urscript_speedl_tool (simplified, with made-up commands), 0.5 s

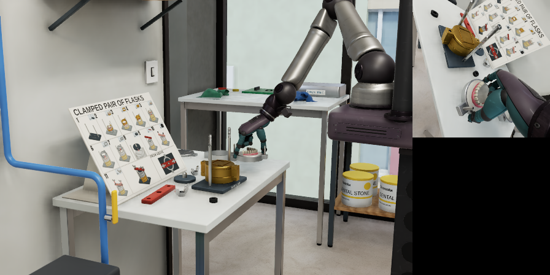R 147 419 1739, -4 99 12, -97 -2 -22, 58, tips 16 -3 125, 15 98 126, 6 44 65, -10 41 58, -21 40 52. Camera 482, 0 20 98, 100 0 0

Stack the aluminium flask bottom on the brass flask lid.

speedl(in_tool([0.217, 0.044, -0.078, 0.02, 0.00, 0.13]), a=5)
rq_move(140)
set_thumb([0.000, 0.000, 0.000])
set_index([0.000, 0.000, 0.000])
set_middle([0.000, 0.002, -0.001])
set_ring([-0.002, 0.003, -0.003])
set_little([-0.001, 0.002, -0.002])
